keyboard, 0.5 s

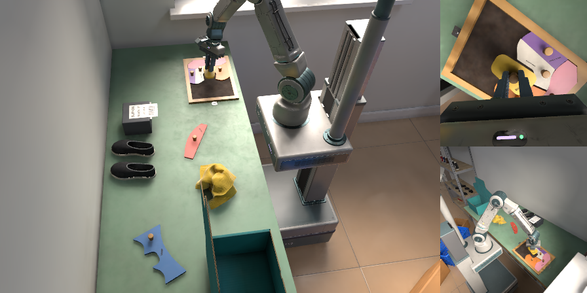R -34 1061 1362, -13 98 -16, -73 1 68, 16. Base. Camera 1936, 1 77 64, 100 -1 0

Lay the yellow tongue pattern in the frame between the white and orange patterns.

> f21 w1 x16
